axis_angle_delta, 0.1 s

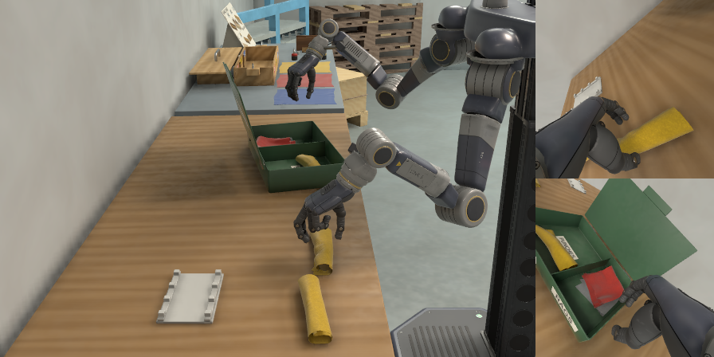R 531 -375 1003, 5 4 -100, 79 61 7, 39, tips 15 20 124, 23 74 125, 6 74 125, -10 40 66, -21 39 59. L 487 415 893, 0 0 -100, -100 -8 0, 57, tips 15 -11 125, 23 -83 125, 7 -83 125, -10 -40 66, -21 -39 59. Base. Camera 521 1647 1542, 6 -92 -38, -100 -5 -4

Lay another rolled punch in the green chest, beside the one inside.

right position: 0.0 0.0 0.0; gripper: 3.9; thumb: 0.0 0.0 0.0; little: 0.0 0.0 0.0
left position: -0.1 0.0 -2.0; gripper: 5.8; thumb: 0.0 0.0 0.0; index: 0.0 0.0 0.0; middle: 0.0 0.0 0.0; ring: 0.0 0.0 0.0; little: 0.0 0.0 0.0
base: 0.0 0.0 0.0
